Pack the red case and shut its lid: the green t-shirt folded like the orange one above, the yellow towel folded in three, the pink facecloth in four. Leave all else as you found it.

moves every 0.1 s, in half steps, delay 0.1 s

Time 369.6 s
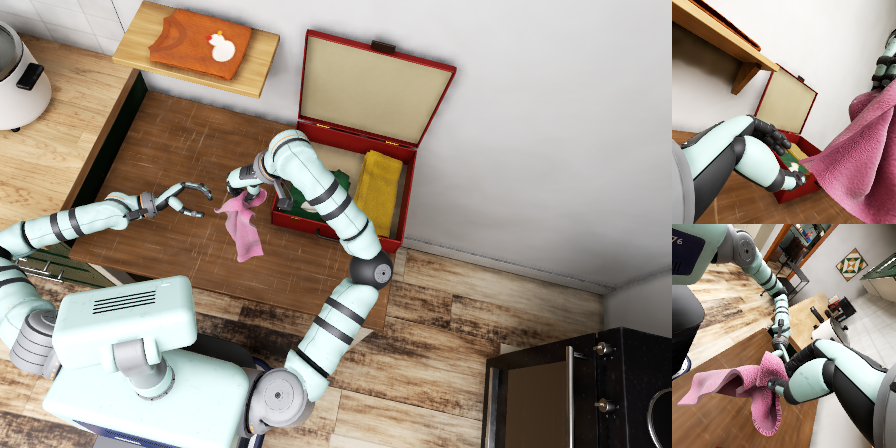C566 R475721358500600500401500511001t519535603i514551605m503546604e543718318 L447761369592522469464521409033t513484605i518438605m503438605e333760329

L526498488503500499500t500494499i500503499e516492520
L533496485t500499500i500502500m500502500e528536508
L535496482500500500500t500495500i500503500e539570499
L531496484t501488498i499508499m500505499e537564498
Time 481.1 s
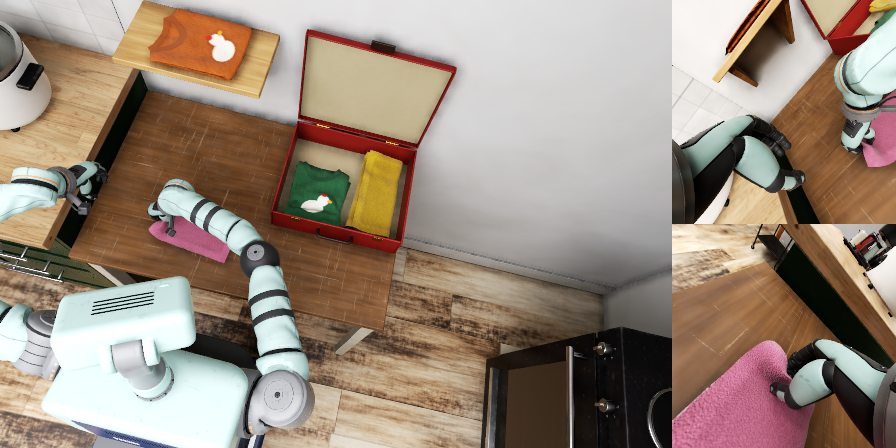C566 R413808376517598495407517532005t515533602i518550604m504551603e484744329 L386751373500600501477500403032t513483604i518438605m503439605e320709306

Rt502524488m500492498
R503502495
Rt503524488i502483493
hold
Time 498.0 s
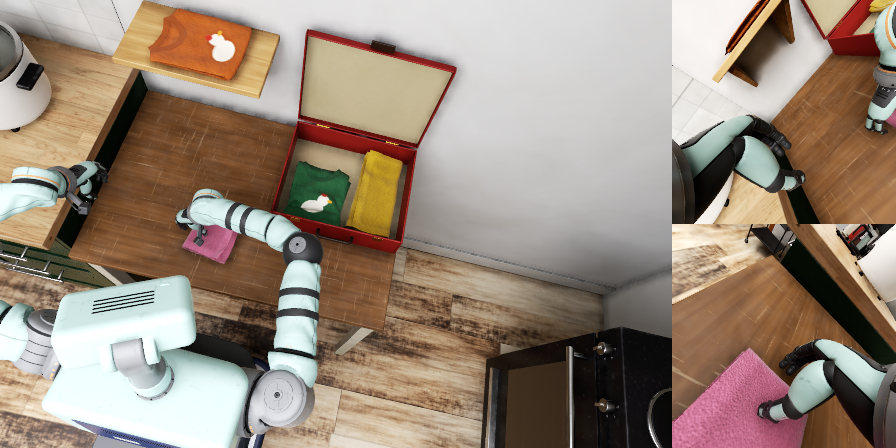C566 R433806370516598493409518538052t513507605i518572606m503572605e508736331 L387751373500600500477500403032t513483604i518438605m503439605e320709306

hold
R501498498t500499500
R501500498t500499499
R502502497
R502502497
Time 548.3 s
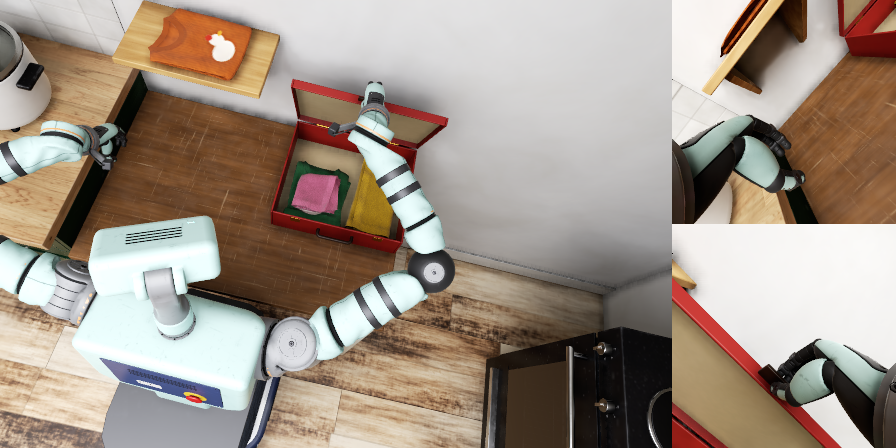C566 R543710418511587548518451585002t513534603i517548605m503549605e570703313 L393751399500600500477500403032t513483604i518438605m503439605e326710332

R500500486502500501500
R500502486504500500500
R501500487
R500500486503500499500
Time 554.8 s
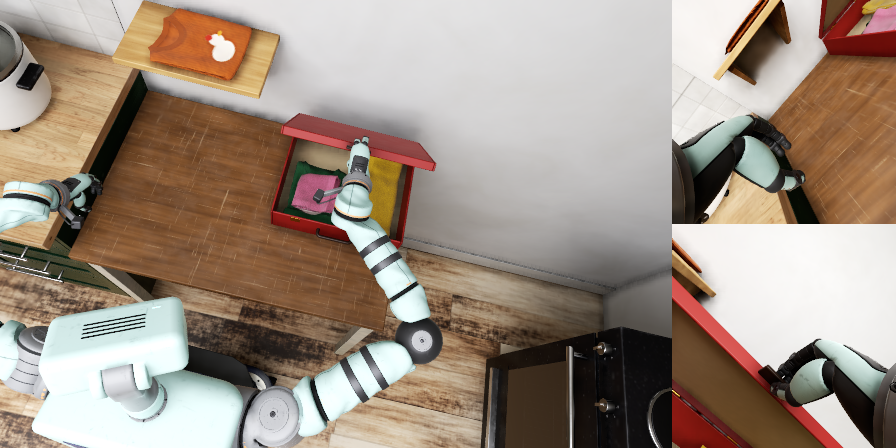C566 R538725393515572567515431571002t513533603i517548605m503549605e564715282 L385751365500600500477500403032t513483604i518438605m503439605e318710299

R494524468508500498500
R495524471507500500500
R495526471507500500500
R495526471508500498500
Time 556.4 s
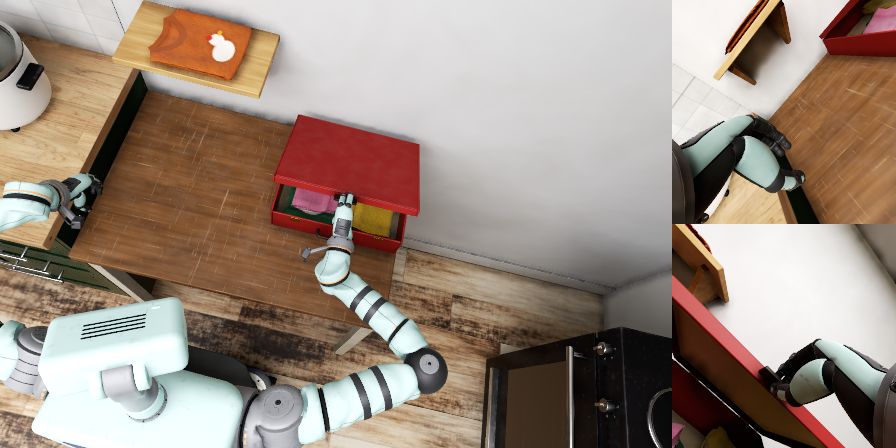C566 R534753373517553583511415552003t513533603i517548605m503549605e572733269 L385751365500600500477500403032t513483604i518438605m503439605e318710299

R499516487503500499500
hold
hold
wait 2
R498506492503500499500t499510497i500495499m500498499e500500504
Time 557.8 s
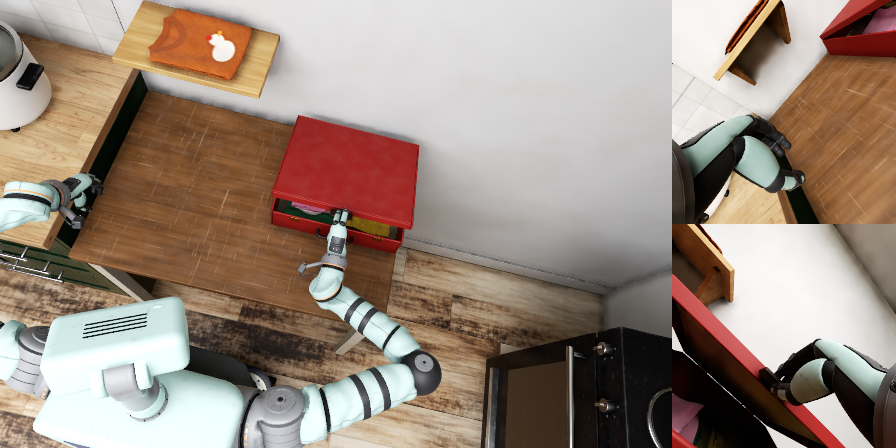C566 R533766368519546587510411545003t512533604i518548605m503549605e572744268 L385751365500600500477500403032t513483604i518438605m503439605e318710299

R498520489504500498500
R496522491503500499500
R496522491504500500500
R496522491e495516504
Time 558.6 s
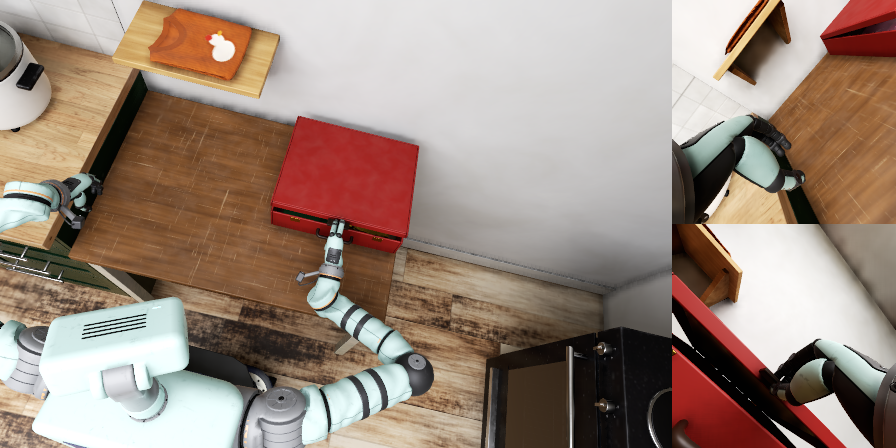C566 R532777366519541589509409540003t512532604i518548605m503549605e570751268 L385751365500600500477500403032t513483604i518438605m503439605e318710299

R497502493502500501500
hold
hold
R498494496
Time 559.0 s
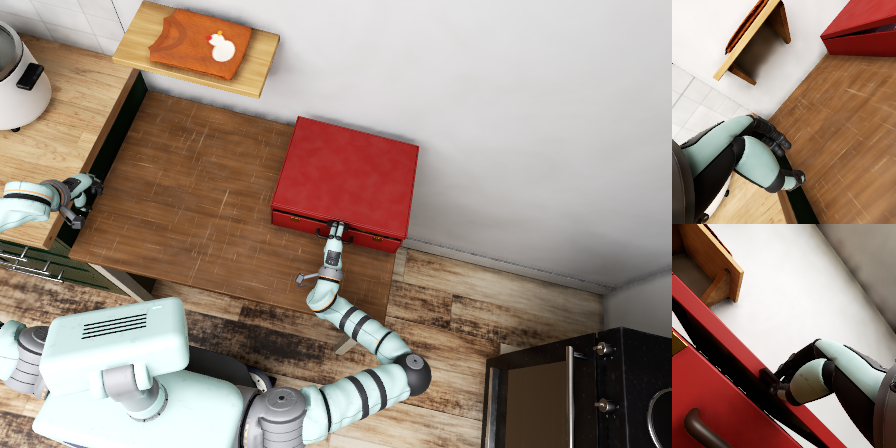C566 R532779366519540590509408539003t512532604i518548605m503549605e570753268 L385751365500600500477500403032t513483604i518438605m503439605e318710299

R498496496t502511495
R499498494
R499502494
R496502495
R496502495
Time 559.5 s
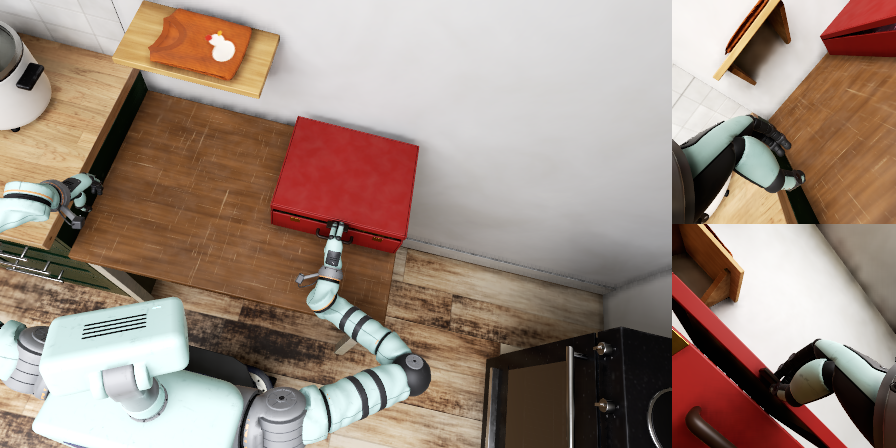C566 R532780366519540590509408539003t513532604i518548606m503549605e570754268 L385751365500600500477500403032t513483604i518438605m503439605e318710299

R497500493
R497500493501500498500
R496502495
R496502495
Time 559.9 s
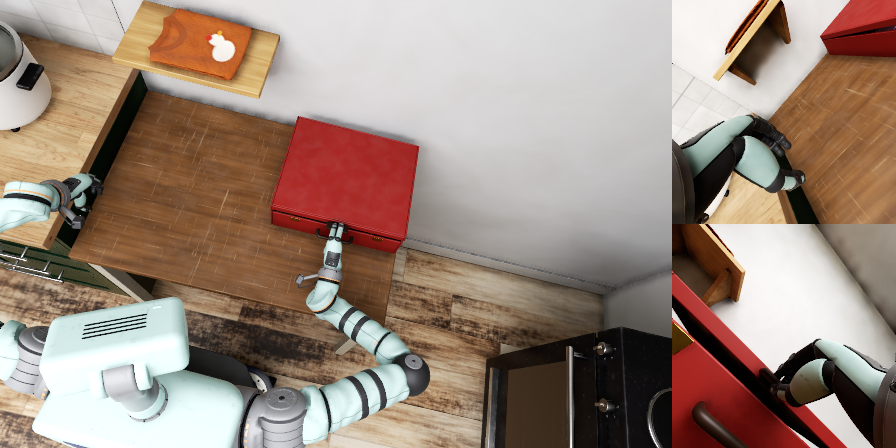C566 R532781365519540590508408539003t513532604i518548606m503549605e570755268 L385751365500600500477500403032t513483604i518438605m503439605e318710299

R496502495
R496504495
R498504496t502510496i499493497
R498504496
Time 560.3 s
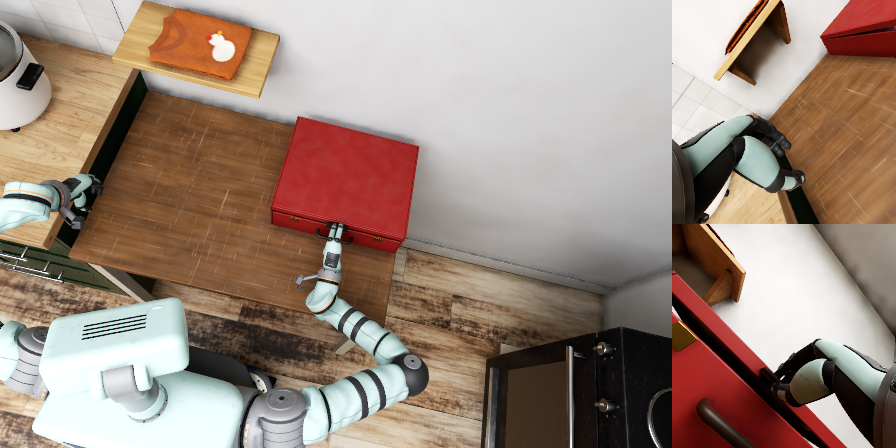C566 R532782365520539590508408538004t513533603i518549606m503550606e569756269 L385751365500600500477500403032t513483604i518438605m503439605e318710299

R498506496500500500500
R498506496
R498508496
R498508496
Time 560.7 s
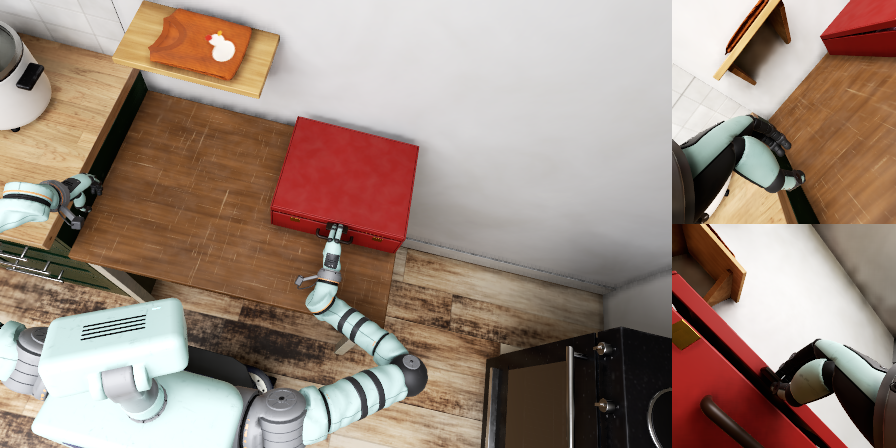C566 R532783365520538590508408537004t513534603i517550606m503551606e569756269 L385751365500600500477500403032t513483604i518438605m503439605e318710299

R498508496t501508497i500491497m501495498
R499508497
R499508497
R498508496
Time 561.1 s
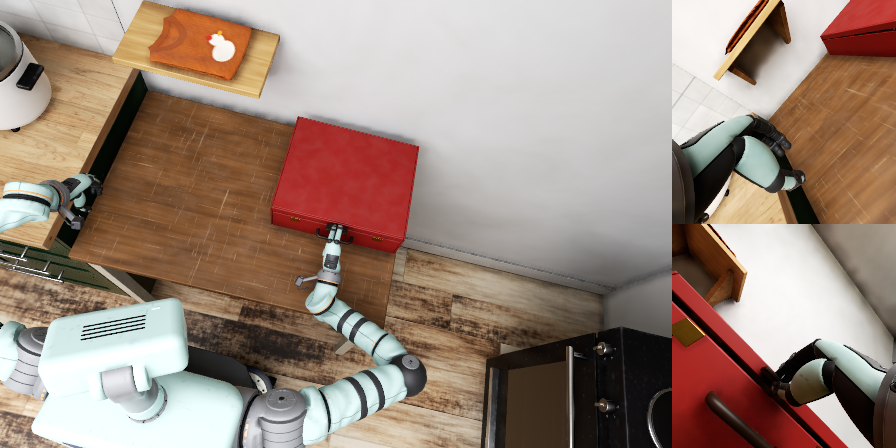C566 R532784365520538590508408537004t513535603i517551606m504551606e569757268 L385751365500600500477500403032t513483604i518438605m503439605e318710299

R498508496
R497508498
R497508498
hold
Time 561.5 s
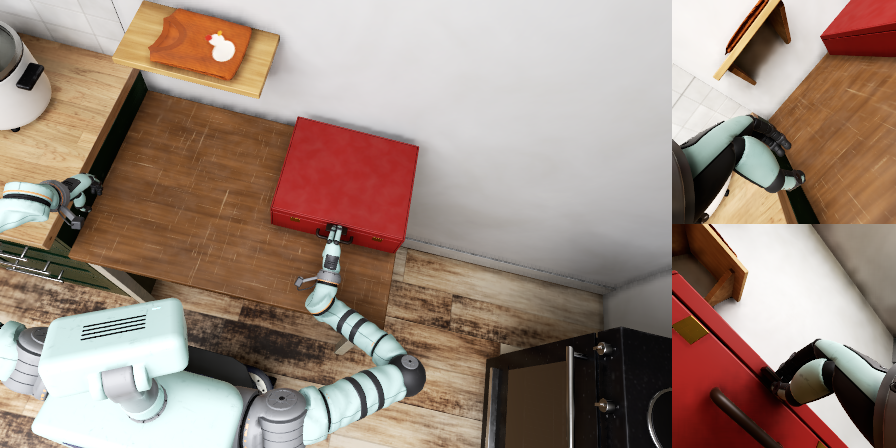C566 R532785365520538590508408537004t513535603i517551606m504551606e569758269 L385751365500600500477500403032t513483604i518438605m503439605e318710299

hold
R498498499500500500500
Rt501507498m500494498
hold
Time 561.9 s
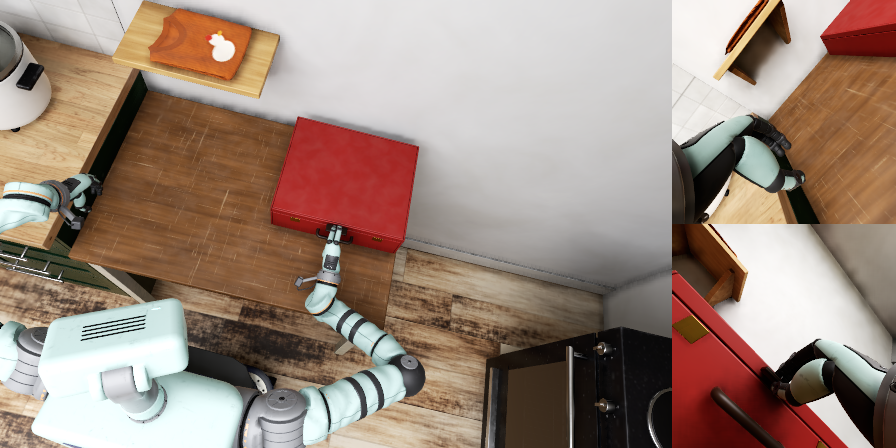C566 R532785365520537591508407537004t513534603i517550606m504551606e568758269 L385751365500600500477500403032t513483604i518438605m503439605e318710299

R499498497
R499496497500500500500
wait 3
R499496497
hold
hold
Rt502510496m500497499
hold
R499500497t501505498i500496499m500498500
R498504496t500501500i500499500m500499500
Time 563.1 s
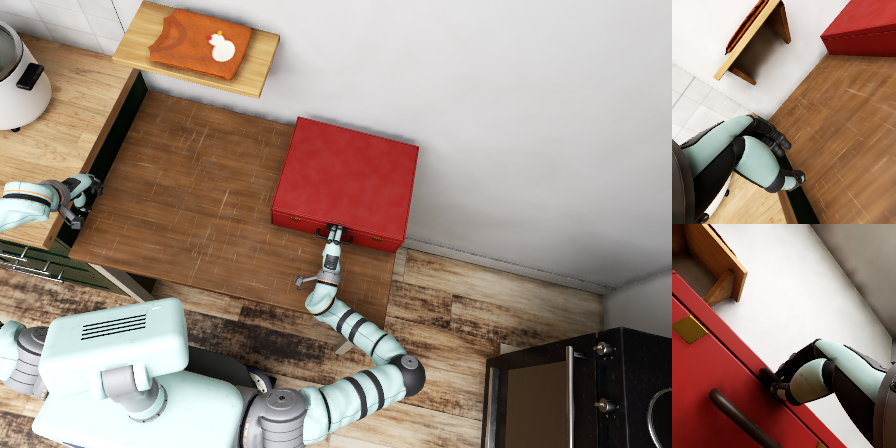C566 R532785365520537591508407537004t513533604i517549605m503550606e569758268 L385751365500600500477500403032t513483604i518438605m503439605e318710299

R498506496497498501500t500499500i500501500m500501500
Rt500498500i500501499m500501499
R499502497t500499500i500498499m500498499
Rt500498500i500498499m500499499
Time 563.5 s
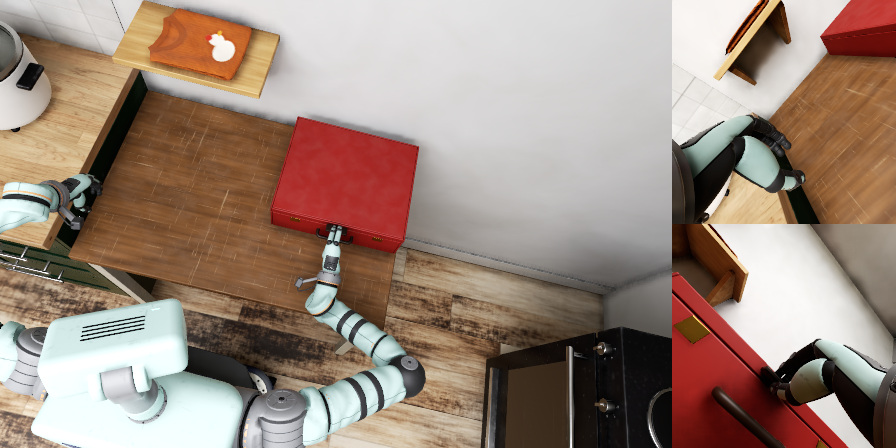C566 R532786365519538591507407537008t513532604i517553606m503553606e569758268 L385751364500600500477500403032t513483604i518438605m503439605e318710299

R498498492499500502500t500494500i500502499m500502499
R494496480t500489500i500507499m501507498
R493494467t500493500i500503499m501503498
R491488459t500490501i500507500m500507499
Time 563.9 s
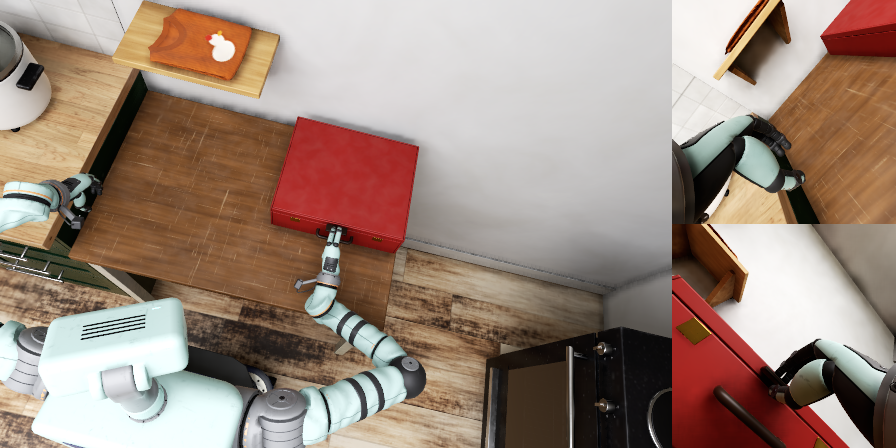C566 R531786363519539590508408538015t513528604i517555605m503556605e569758267 L385751365500600500477500403032t513483604i518438605m503439605e318710299

R492488464t500492501
R496494481m500504501
hold
hold
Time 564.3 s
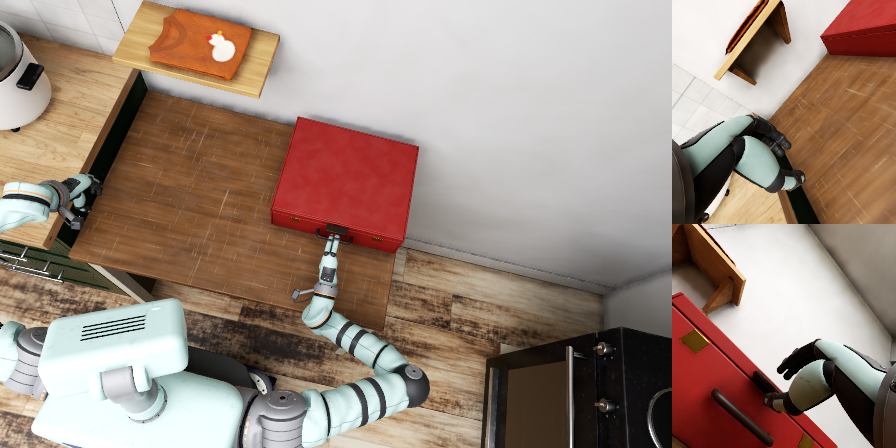C566 R530784356519539590508408538031t513518605i517562605m503562605e570758263 L385751364500600500477500403032t513483604i518438605m503439605e318710299

hold
hold
R501496498
R500496500
R499496502
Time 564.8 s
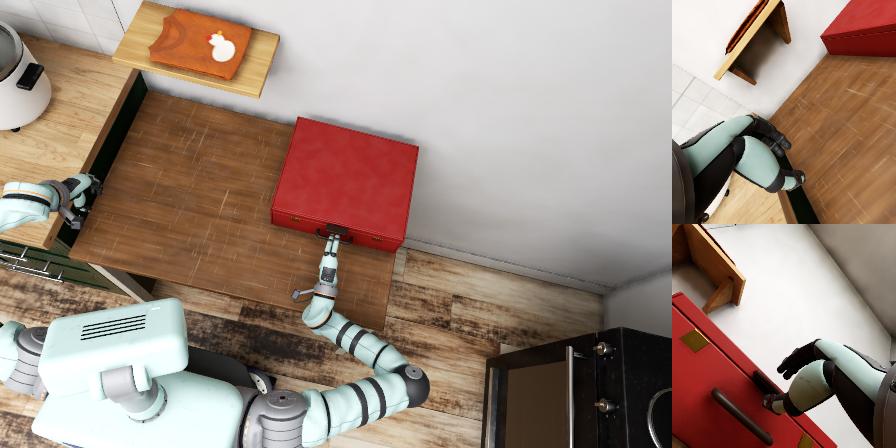C566 R530784356519539590508408538033t513517605i517562605m504562605e570758263 L385751365500600500477500403032t513483604i518438605m503439605e318710299

hold
hold
hold
R500482486492500502500t500495500i500505500m500504500e509474496 Lt500505500i500495500m500495500
R501466477483500504500t500498500i500502500m500502500 Lt500503500i500497500m500497500
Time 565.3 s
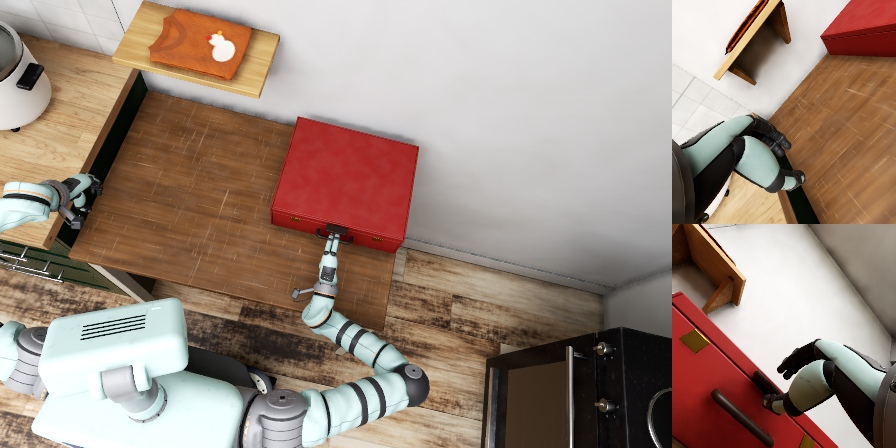C566 R530784356519540590508408539033t513517605i517562605m504562605e571755263 L385751365500600500477500403032t513483604i518438605m503439605e318710299

R500460474479500503500t500493500i500507500m500507500 Lt500508500i500493500m500492500
R500460474479500503500t500498500i500501500m500501500 Lt500502500i500498500m500498500
R501460479478500505500t500493500i500506500m500506500 Lt500506500i500494500m500494500
R502460485480502506500t500498500i500501500m500501500 Lt500502500i500498500m500499500
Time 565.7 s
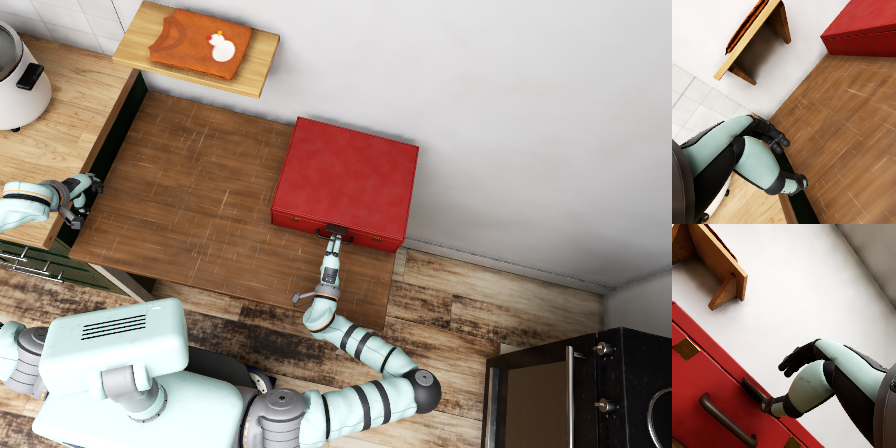C566 R530776351518554583511416553043t513512605i517567605m504567605e574744258 L385751365500600500477500403043t513489605i518433605m503432605e318710299

R501460487481502504500t500493500i500507500m500507500 Lt500507500i500493500m500493500
R501460487479500503500t500498500i500502500m500502500 Lt500502500i500499500m500498500
R503458488478500505500t500493500i500507500m500507500 Lt500507500i500494500m500493500
R505458489480502506500t500497500i500503500m500503500 Lt500502500i500498500m500498500
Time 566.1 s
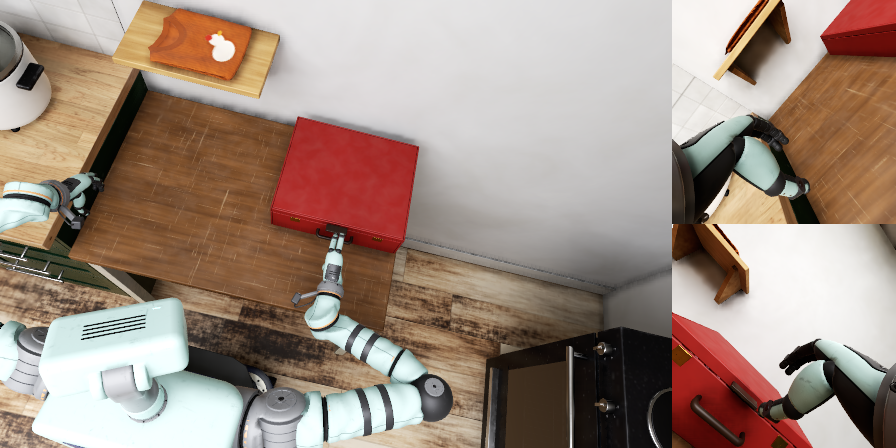C566 R530769348516565574514424564053t513507605i517572605m504572606e575735256 L385751365500600500477500403053t513493605i518428605m503428605e318710299

R504458490481502504500t500492500i500508500m500508500e501482479 Lt500507500i500493500m500493500
R503458492481502504500t500497500i500503500m500503500e505506477 Lt500502500i500498500m500498500
R504458493481500504500t500492500i500508500m500508500e499492487 Lt500507500i500493500m500493500
R505460496481500504500t500490499i500507500m500511500 Lt500511499i500492500m500489500
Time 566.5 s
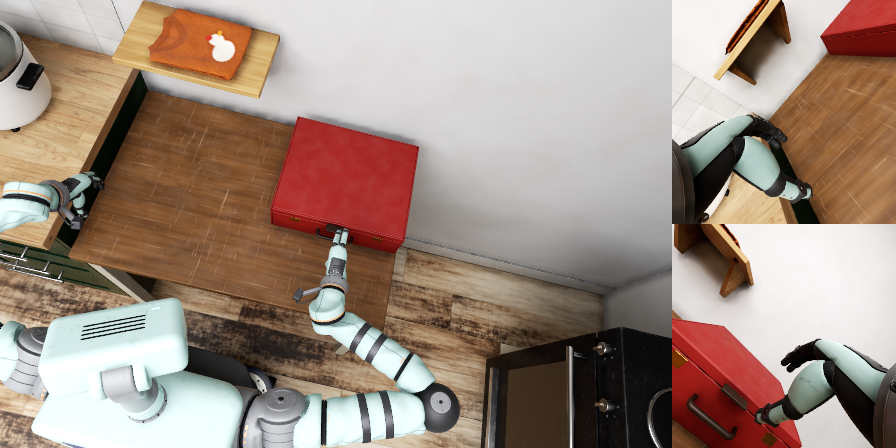C566 R531760346514578561518438576065t512500605i517578605m504578606e575728251 L385751365500600500477500403063t513498605i518423605m503423605e318710299

R502472497t500490498i500507500m500511500 Lt500512499i500491500m500488500
R499490497497502501500i500506499
Li500496499
R501498498500500500500
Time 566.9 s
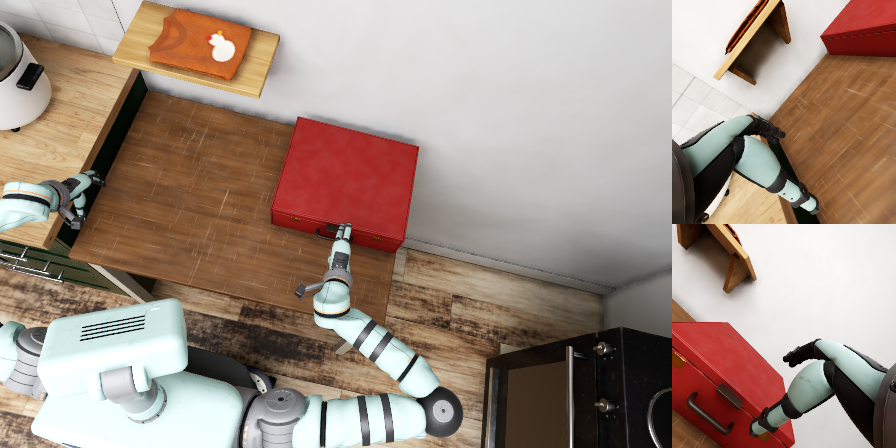C566 R531756345513582555519443580081t512491604i518587605m504589606e575726250 L385751364500600500477500403081t513510604i518413605m503411605e318710299

R501498498 Li500498499
hold
hold
hold
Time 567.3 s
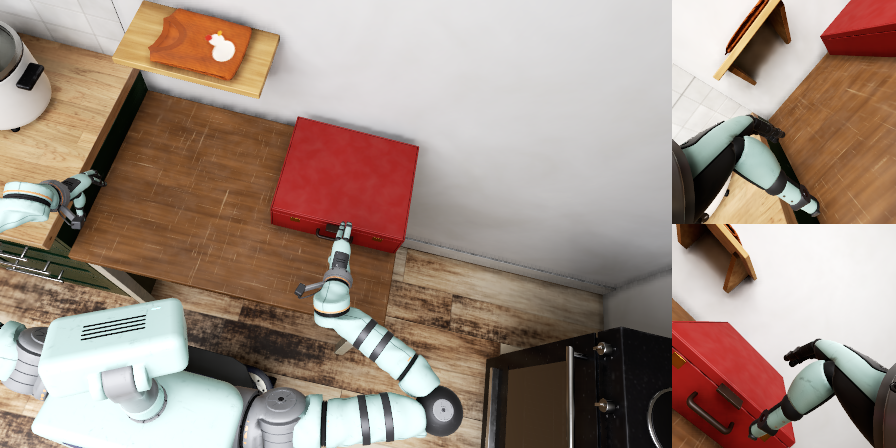C566 R531756346513582555519443580081t512490603i518589604m504590606e575726250 L385751365500600500477500403081t512511603i518414605m503410605e318710299

hold
L497498498
hold
hold
hold
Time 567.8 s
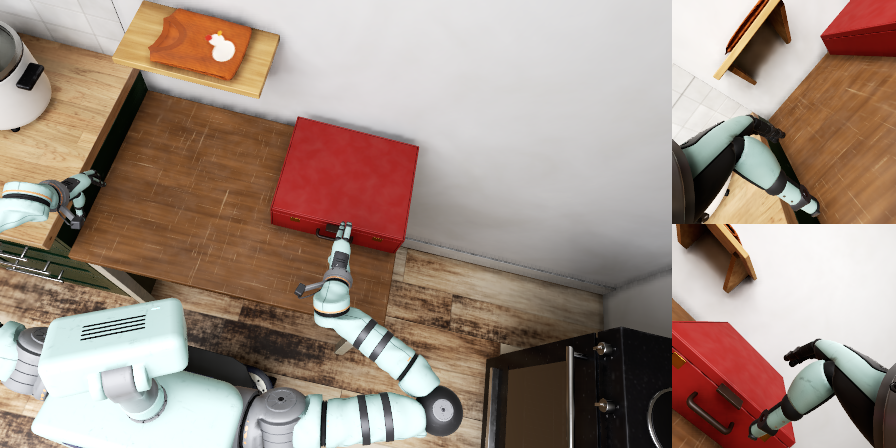C566 R531756346513582555519443580081t512490603i518589604m504590606e575726250 L385751365500600500477500403081t512511603i518415605m503410605e318710299

hold
hold
hold
hold
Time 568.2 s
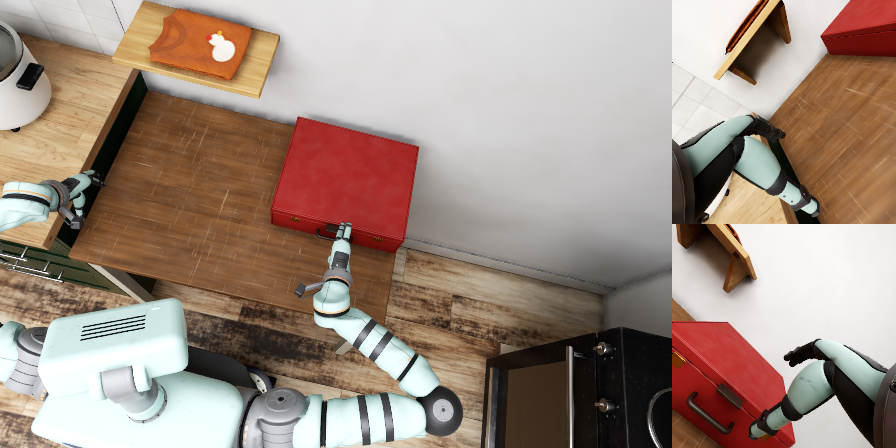C566 R531756346513582555519443580081t512490603i518589604m504590606e575726250 L385751365500600500477500403081t512511603i518415605m503410605e318710299

hold
hold
hold
hold
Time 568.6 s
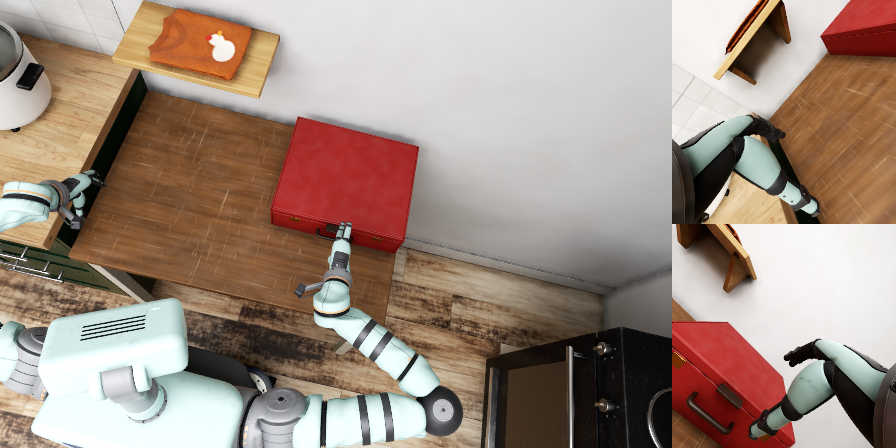C566 R531756346513582555519443580081t512490603i518589604m504590606e575726250 L385751365500600500477500403081t512511603i518415605m503410605e318710299

done
